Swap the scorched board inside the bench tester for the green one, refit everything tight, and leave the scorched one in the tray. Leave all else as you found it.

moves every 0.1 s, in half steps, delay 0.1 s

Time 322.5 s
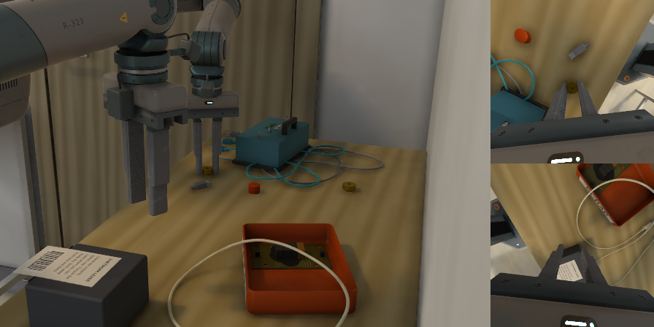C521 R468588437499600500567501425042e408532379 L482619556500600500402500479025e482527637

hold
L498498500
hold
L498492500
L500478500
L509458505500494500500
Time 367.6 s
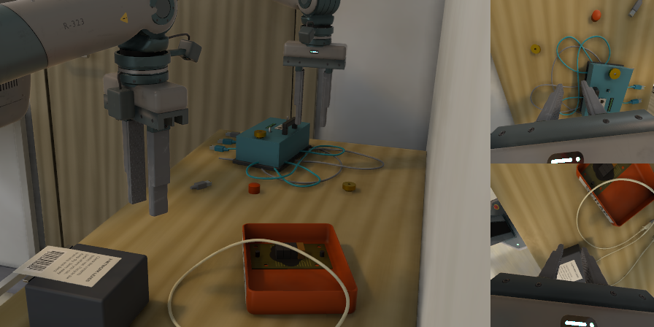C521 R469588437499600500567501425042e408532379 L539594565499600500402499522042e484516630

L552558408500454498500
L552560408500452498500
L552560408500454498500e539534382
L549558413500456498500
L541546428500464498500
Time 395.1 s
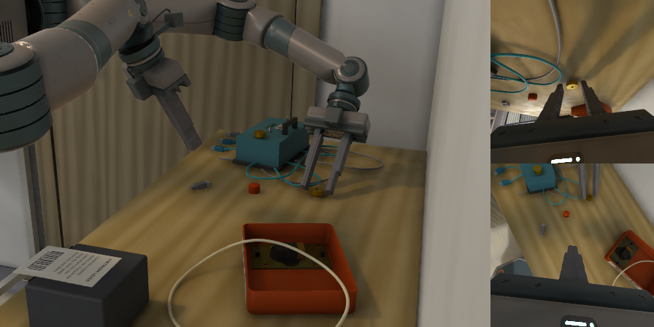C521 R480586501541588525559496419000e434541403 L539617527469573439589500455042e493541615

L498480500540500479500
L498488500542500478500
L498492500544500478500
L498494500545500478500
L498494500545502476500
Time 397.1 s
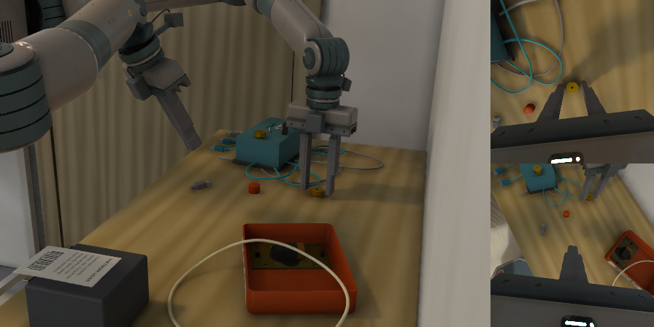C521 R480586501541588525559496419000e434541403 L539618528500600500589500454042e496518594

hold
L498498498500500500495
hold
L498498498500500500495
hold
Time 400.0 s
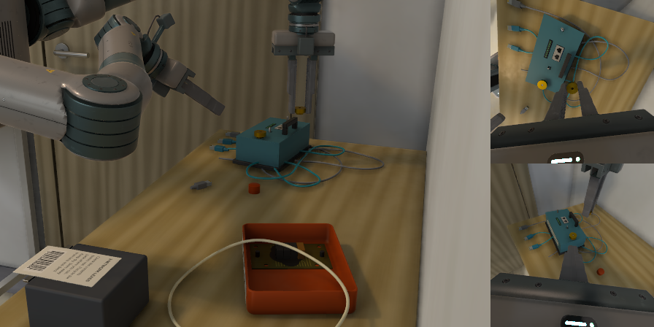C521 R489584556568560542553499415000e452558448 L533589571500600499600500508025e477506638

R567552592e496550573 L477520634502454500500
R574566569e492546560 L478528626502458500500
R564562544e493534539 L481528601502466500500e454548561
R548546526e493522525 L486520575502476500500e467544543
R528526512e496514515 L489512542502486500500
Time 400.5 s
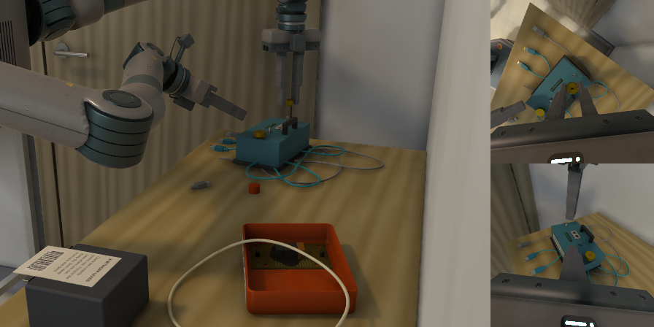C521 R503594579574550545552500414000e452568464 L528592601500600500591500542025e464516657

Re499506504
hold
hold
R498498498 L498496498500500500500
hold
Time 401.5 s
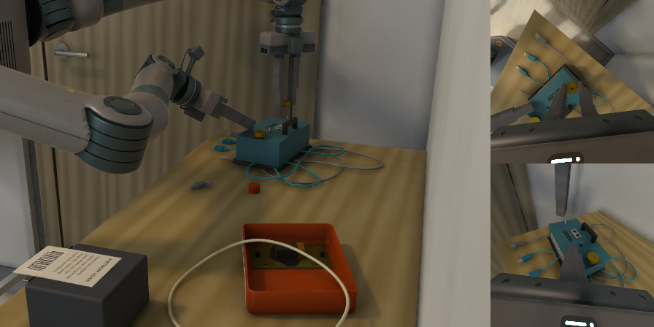C521 R507600581574550545552500414000e451570466 L527593606500600500588500547025e461520660

R498514498
R497514496500500500500
hold
hold
R500516498
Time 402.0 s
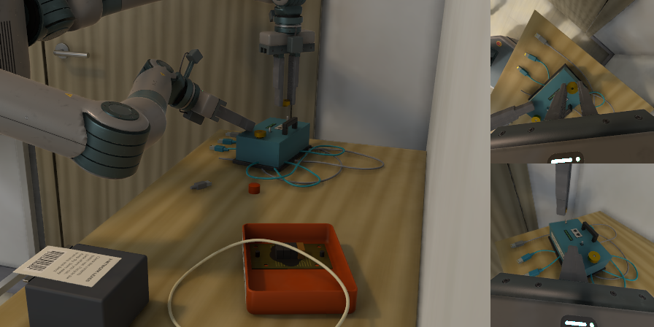C521 R507600581575548546552500415000e450572466 L527593606500600500588500547025e462520660

hold
hold
L501500494
L505506489
L508514483
L510520483
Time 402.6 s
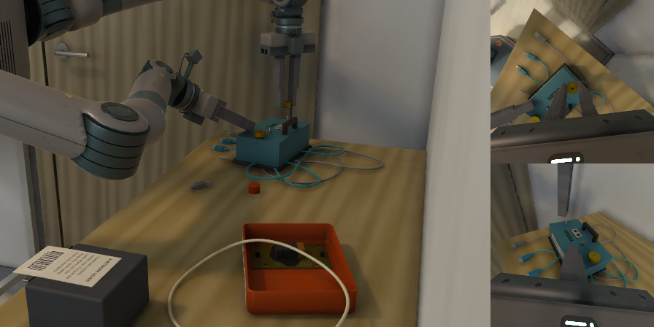C521 R507600581575548546552500415000e450573466 L527594606500600500588500547025e462520660

L506522485
L503522492
L500520498
L498520500
L498518500
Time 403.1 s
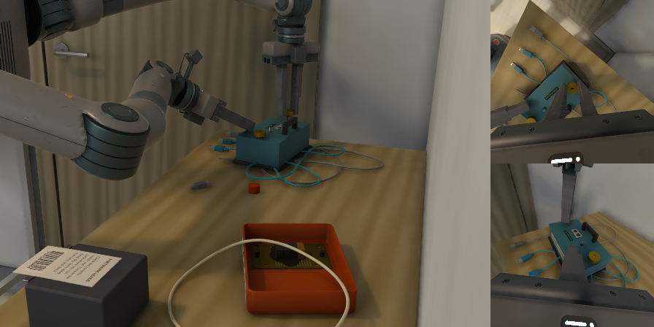C521 R507600581575548546552500415000e450573466 L529599603500600501588500547025e464521658

L498516498
L498510498
hold
hold
L498502498500544500500
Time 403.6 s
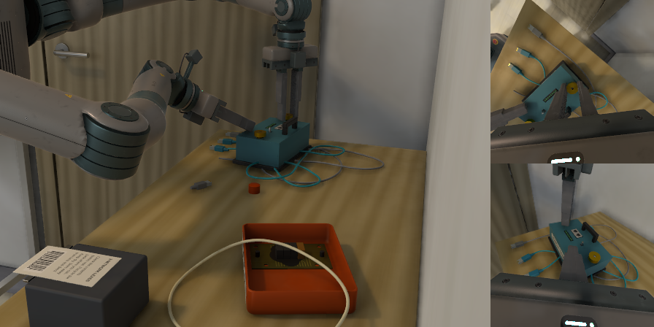C521 R507600581575548546552500415000e450573466 L529601603500600500588500547025e465522658

L498502498500586500500e500500500
L498502498498620500500
L498502498500632500500
L498502498500636500500e504504497
L498502498500636500500
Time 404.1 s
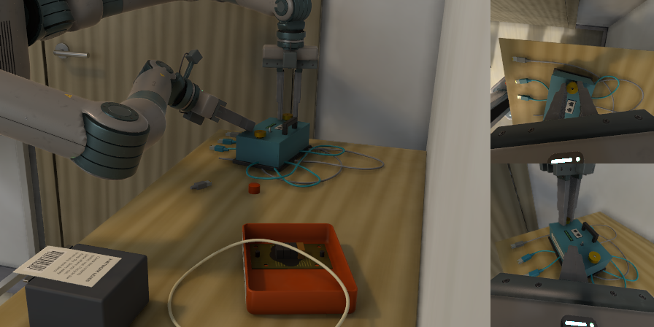C521 R507600581575548546552500415000e450573466 L529601603500600500600500493025e465522658

L498502498500636500500
L498502498500636500500e504504497
L498502498500638500500
L498502498500638500500
L498502498500636500500e505502495
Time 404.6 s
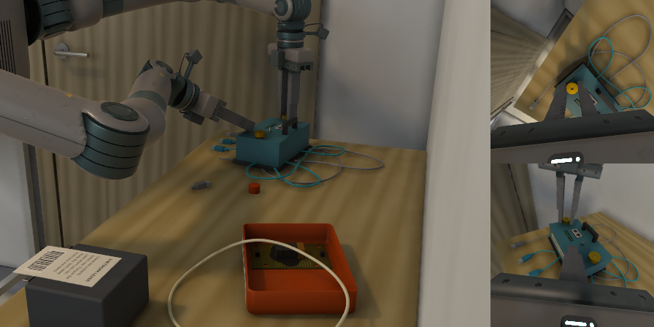C521 R507600581575548546552500415000e450573466 L529601603500600500540500408025e464523658

L498502498500636500500
L498502498500636500500
L498502498500636500500e505502495
L498502498500636500500
L498502498500636500500
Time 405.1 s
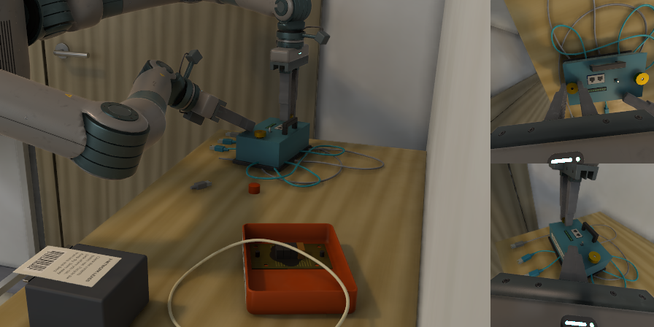C521 R507600581575548546552500415000e450573466 L529601603500600500446500416025e464523658

L498502498500638500500
L498502498500638500500e505502495
L498502498500636500500
L498502498500636500500
L498502498500636500500e505502495
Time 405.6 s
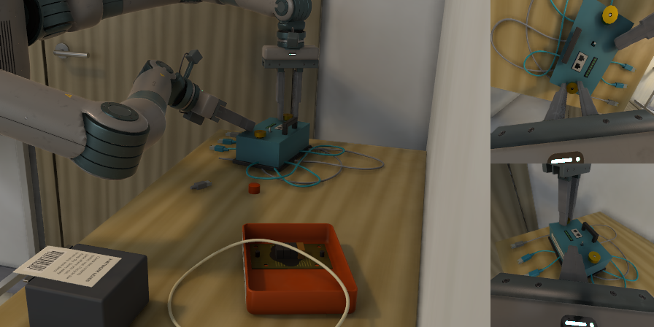C521 R507600581575548546552500415000e450573466 L529602603500600500400500498025e465524658

L498502498500636500500
L498502498500636500500
L498502498500636500500e500502500
L498502498500638500500
L498502498500638500500
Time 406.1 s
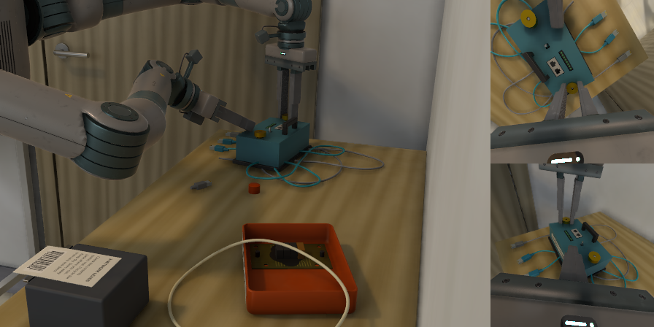C521 R507600581575548546552500415000e450573466 L529602603500600500435500576025e465525658

L498502498500636500500e504504497
L498502498500628500500
L498502498500592500500
L498502498500552500500
hold
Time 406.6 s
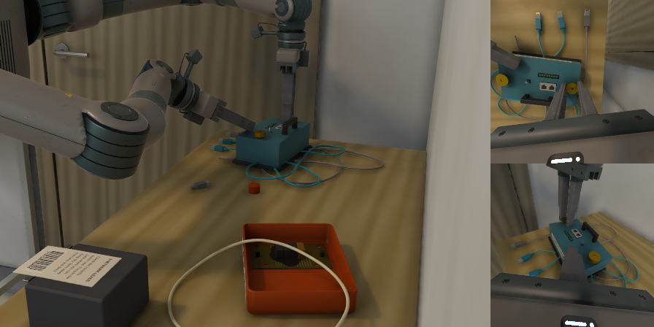C521 R507600581575548546552500415000e450573466 L529602603500600500524500597025e465525658

hold
hold
hold
L498502498500500500510
hold
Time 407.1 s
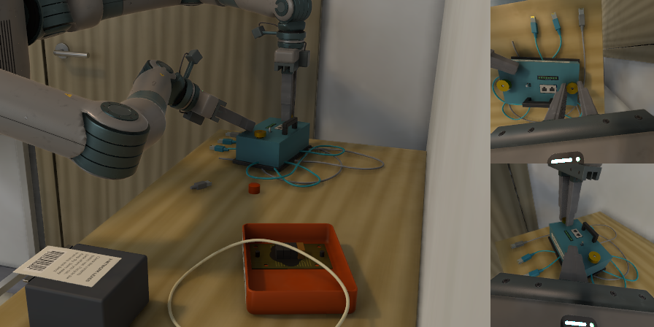C521 R507600581575548546552500415000e450573466 L529602603500600500529500596030e465525658

hold
hold
L498498500500476500500
L498498500500434500500e503494496
L500498500500396500500
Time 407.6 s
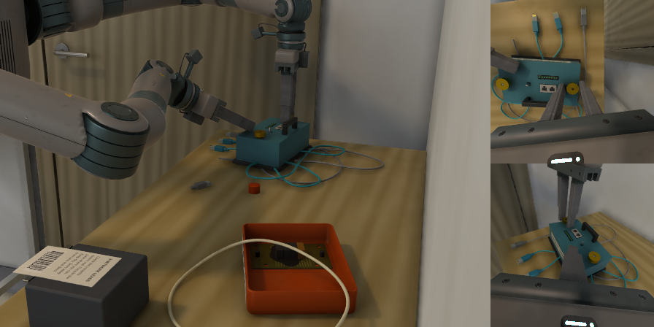C521 R507600581575548546552500415000e450573466 L529602603500600500526500596035e465525658

L500498500500376500500
L500498498500368500500
L498498498500366500500e502496498
L498498500500364500500
L498496498500366500500
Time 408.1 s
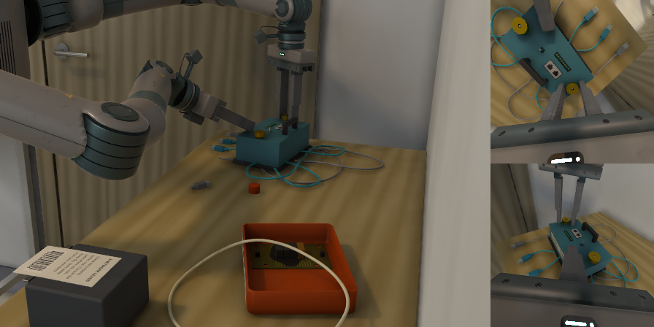C521 R507600581575548546552500415000e450573466 L529602603500600500445500584035e465525658

L498498500500366500500e502496498
L500498498502366500500
L500498500502364500500
L500498498500364500500e502496498
L498498500500364500500
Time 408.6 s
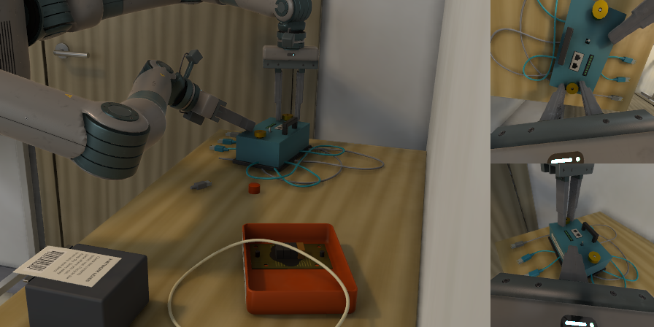C521 R507600581575548546552500415000e450573466 L529602603500600500400500491035e465524658

L498498500500366500500
L498498500500366500500e502496498
L498498498500366500500
L498498498500364500500
L498498498500364500500e503494496
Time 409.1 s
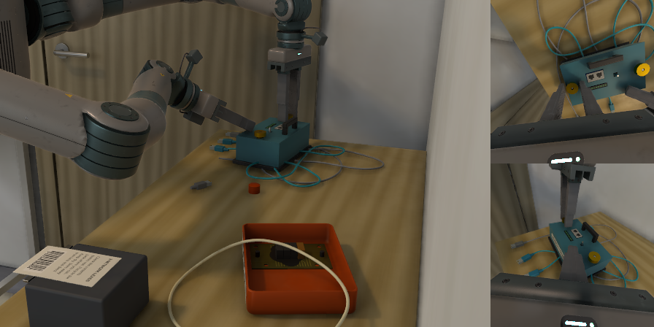C521 R507600581575548546552500415000e450573466 L529602604500600500443500418035e464523658

L498498500500364500500
L500496500500366500500
L500498500500366500500
L500498500500366500500e502496498
L498498498500364500500
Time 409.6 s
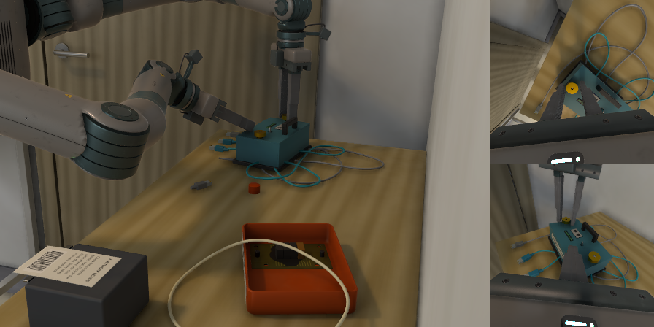C521 R507600581575548546552500415000e450573466 L529601603500600500546500411035e465523658

L498498498500364500500
L498498498500364500500e503494496
L498498500500366500500
L500498500500366500500
L498498500500366500500e502496498
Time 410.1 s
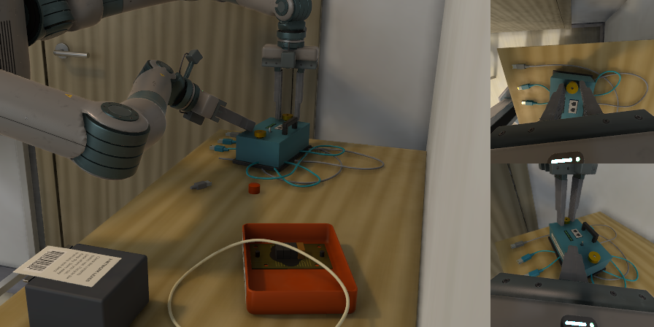C521 R507600581575548546552500415000e450573466 L529601603500600500599500489035e465522658

L498498500500388500500
L498498498500430500500
hold
hold
L500498498500498500495
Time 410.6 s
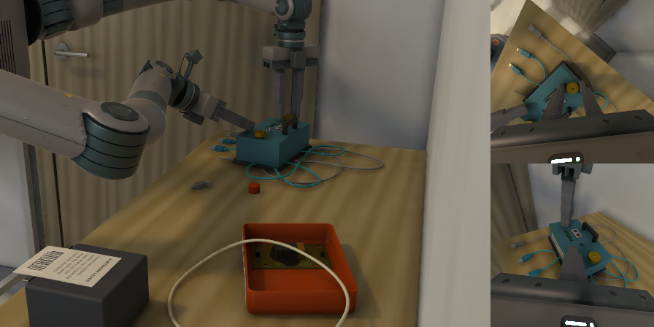C521 R507600581575548546552500415000e450573466 L529601603500600500588500547035e465521658

hold
L498498500500500500495
L498498500
L498498500500500500495
hold
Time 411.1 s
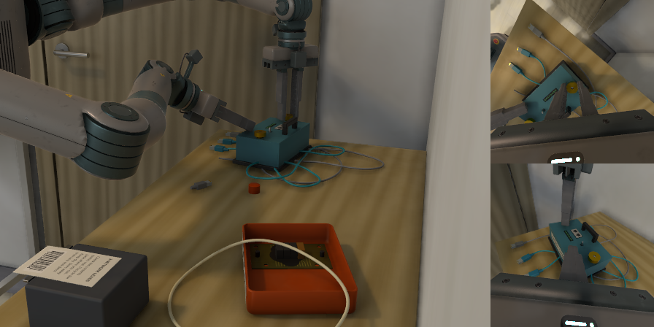C521 R507600581575548546552500415000e450573466 L529601603499600500588500547025e465521658

L498498500500500500495
L498498500500500500504
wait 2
L498498500500544500500
L498498500500588500500e502500498
L498498500500622500500
L498498500500632500500
L498498500500634500500e500500500
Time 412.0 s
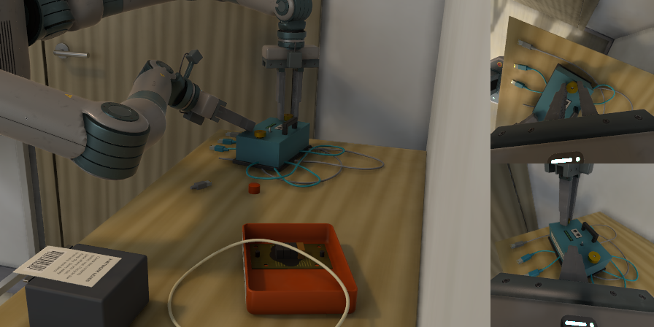C521 R507600581575548546552500415000e450573466 L529601603500600500599500511025e465521658

L498498500500634500500
L498498500500634500500
L500498500498634500500
L500498500498634500500e504504497
L500498500500636500500
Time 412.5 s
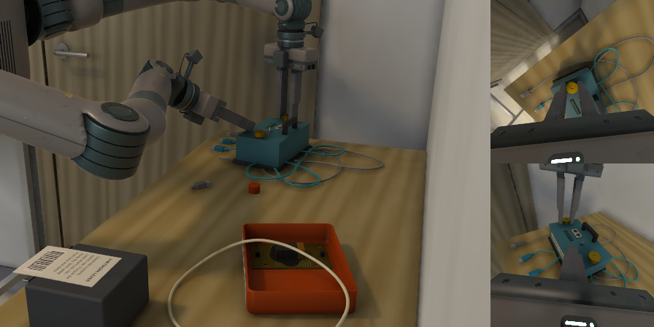C521 R507600581575548546552500415000e450573466 L529601603500600500565500424025e465522658

L500498500500636500500
L500498500500636500500e500502500
L500498500500634500500
L500498498500634500500
L500498498500634500500e502498498
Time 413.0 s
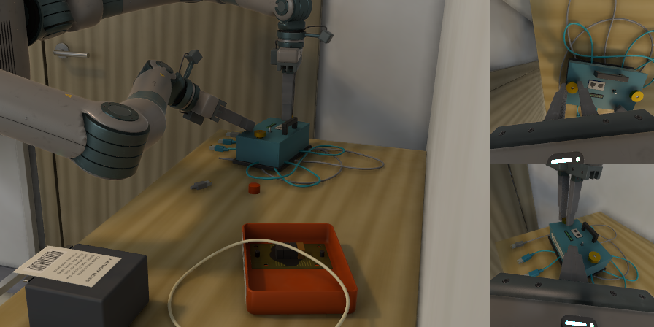C521 R507600581575548546552500415000e450573466 L529601604500600500472500404025e465523658

L500498498498636500500
L500498498498636500500
L500498498498636500500
L500498498498634500500e500500500
L498498498498634500500
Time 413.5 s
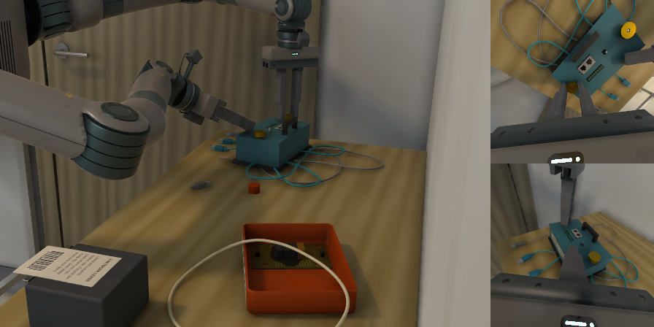C521 R507600581575548546552500415000e450573466 L529601604500600500405500470025e465524658

L498498498500634500500
L498498498500636500500
L498498498500636500500e505502495
L498498498500636500500
L498498498500636500500
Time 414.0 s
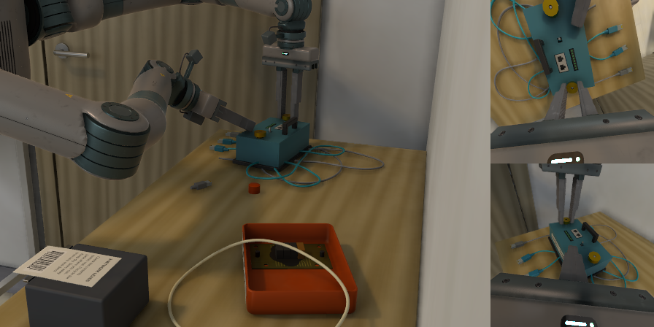C521 R507600581575548546552500415000e450573466 L529601604500600500422500562025e465524658

L498498498500634500500
L498498498500634500500e505500495
L498498498500628500500
L498498498500592500500
L498498498500550500500
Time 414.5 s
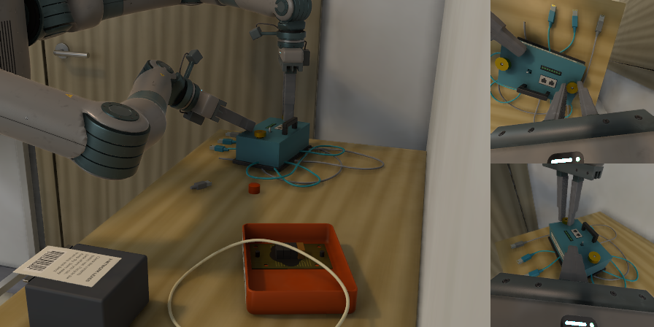C521 R507600581575548546552500415000e450573466 L529601603500600500507500600025e465525658

hold
hold
hold
hold
L498498498500500500510
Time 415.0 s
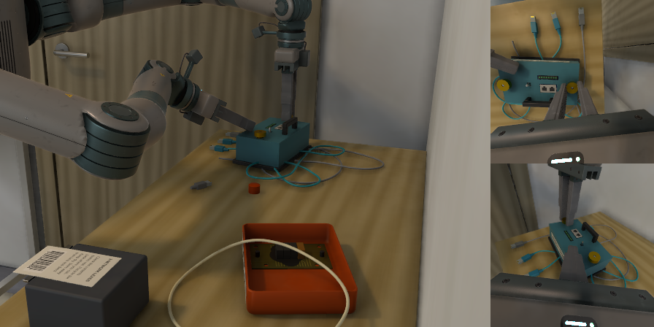C521 R507600581575548546552500415000e450573466 L529601603500600500529500596025e465525658

hold
hold
hold
L498500500500476500500
L498500500500434500500
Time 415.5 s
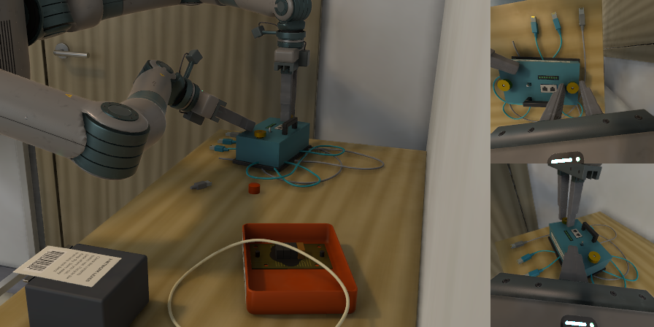C521 R507600581575548546552500415000e450573466 L529601603500600500529500596035e465525658

L498498500500396500500e502498498
L498498500500374500500
L500498500500368500500
L500498500500366500500e503494496
L498498500500366500500
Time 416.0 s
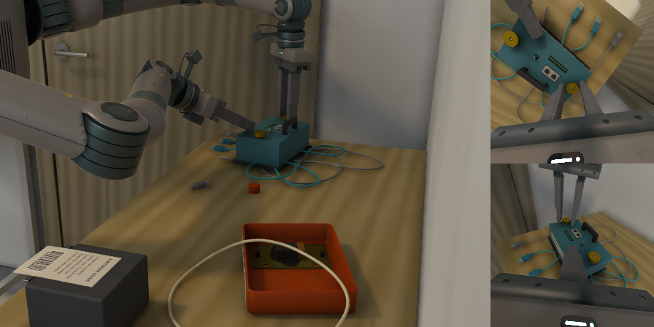C521 R507600581575548546552500415000e450573466 L529601603500600500463500593035e464525658

L498498498500364500500
L498498498500364500500e502496498
L500498498500364500500
L500498498500366500500
L498500498500366500500e502496498
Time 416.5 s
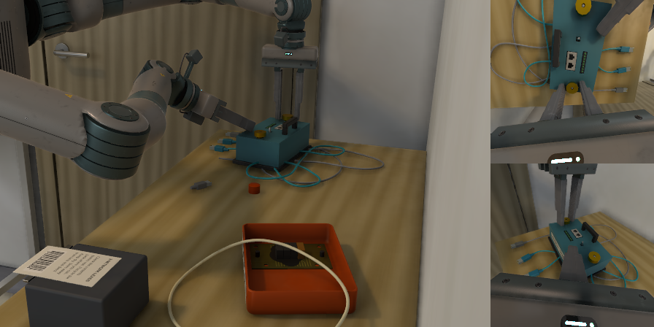C521 R507600581575548546552500415000e450573466 L529601603500600500401500510035e464524658

L498500500500366500500
L498498500500366500500
L498498500500364502500e502496498
L498498500500364502500
L500498498500364500500
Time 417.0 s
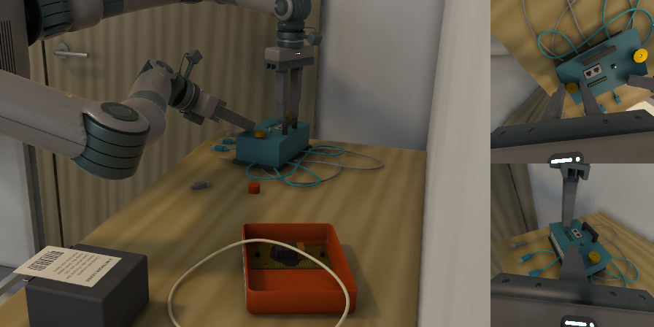C521 R507600581575548546552500415000e450573466 L529601604500600500436500423035e464524658

L500498498500366500500e503494496
L500500498500366500500
L498498500500366500500
L498498500500364500500
L498498500500364500500e502496498
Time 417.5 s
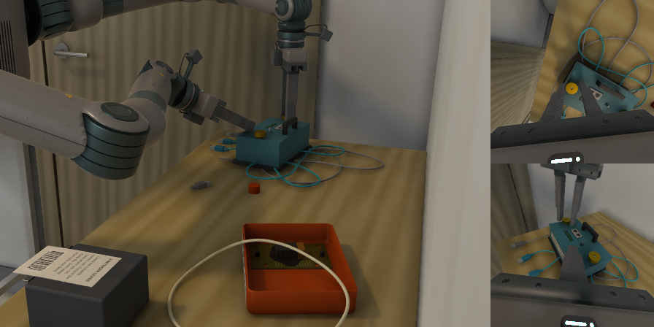C521 R507600581575548546552500415000e450573466 L529601603500600500518500402035e465523658

L498500500500364500500
L500498498500366500500
L498498498500366500500e503494496
L498498498500366500500
L498498500500364500500
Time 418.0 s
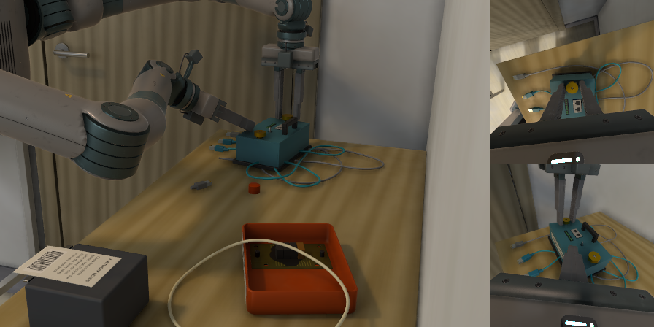C521 R507600581575548546552500415000e450573466 L529601603500600500592500461035e465522658

L498498500500364500500e502496498
L500500500500388500500
L500498498500430500500
hold
L498498498
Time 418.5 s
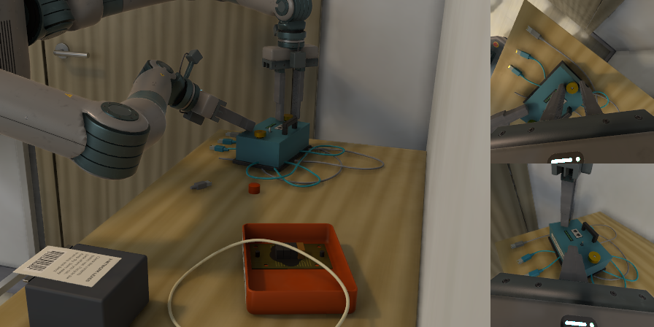C521 R507600581575548546552500415000e450573466 L529601603500600500590500544035e465521658

L498498500500500500495
hold
L498500500500500500495
hold
L498500498500500500495
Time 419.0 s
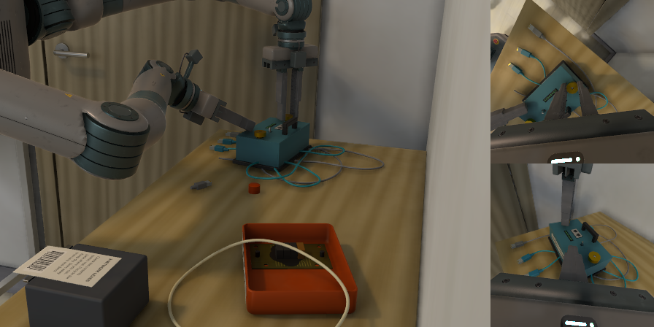C521 R507600581575548546552500415000e450573466 L529601603500600500588500547025e465521658

hold
L498500498500500500495
L498500498500500500504
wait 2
L498500498500544500500
L498500498500588500500e502500498
L498500498500622500500
L498500498500632500500
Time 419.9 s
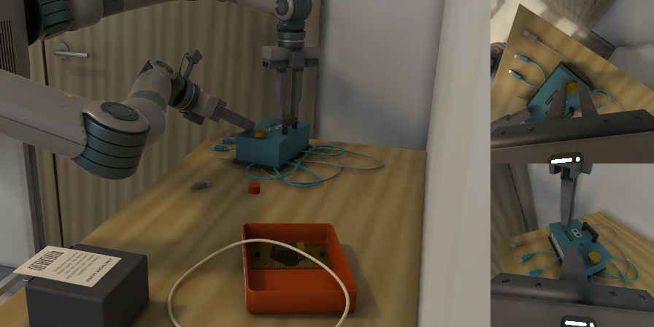C521 R507600581575548546552500415000e450573466 L529601603500600500596500529025e465522658

L498500498500634500500e504504497
L498500498500636500500
L498500498500636500500
L498500498500636500500e500500500
L498500498500636500500
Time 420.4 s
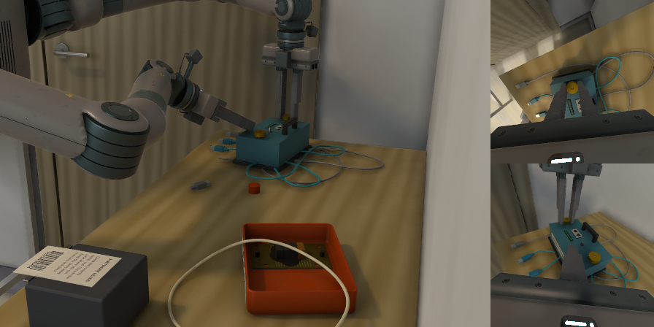C521 R507600581575548546552500415000e450573466 L529601603500600500579500438025e465522658

L498500498500636500500
L498500498500638500500
L498500498500638500500e504506497
L498500498500636500500
L498500498500636500500e502498498
